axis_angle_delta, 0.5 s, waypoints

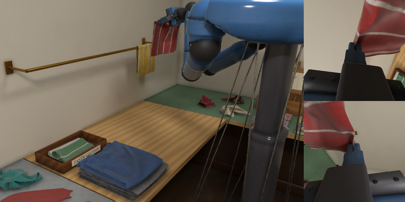R 609 -298 659, 95 2 -33, 33 0 95, 2. L 608 -118 658, 95 1 -33, -33 0 -95, 2. Base. Camera -514 1101 769, 66 -68 -33, -71 -70 2

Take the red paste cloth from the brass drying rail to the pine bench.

right position: -0.1 0.2 0.1; rotation: -0.18 -0.98 -0.12 0.1; gripper: 0.0
left position: -0.1 0.2 0.1; rotation: -0.17 -0.98 -0.13 0.2; gripper: 0.0
base: -9.5 4.2 -16.4
